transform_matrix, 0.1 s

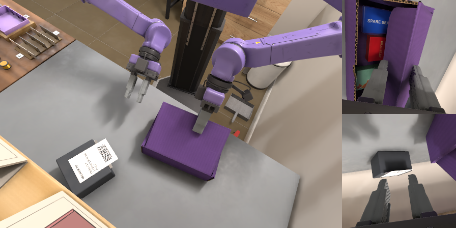R 521 -109 122, 87 -3 -50, 4 100 0, 30. L 546 113 133, 59 -4 -80, 80 -6 59, 35. Base. Camera 802 47 618, -47 -5 -88, -31 94 12
right matrix: -0.498 0.039 0.866 0.521 0.023 0.999 -0.032 -0.109 -0.867 0.004 -0.499 0.122; gripper: 0.030
left matrix: 0.072 0.802 0.593 0.546 0.997 -0.060 -0.040 0.113 0.004 0.594 -0.804 0.133; gripper: 0.035
base: 0.000 0.000 0.000

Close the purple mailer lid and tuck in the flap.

right matrix: -0.568 0.039 0.822 0.534 0.029 0.999 -0.027 -0.133 -0.823 0.008 -0.568 0.127
left matrix: 0.072 0.720 0.690 0.538 0.997 -0.051 -0.050 0.114 -0.001 0.692 -0.722 0.113; gripper: 0.034
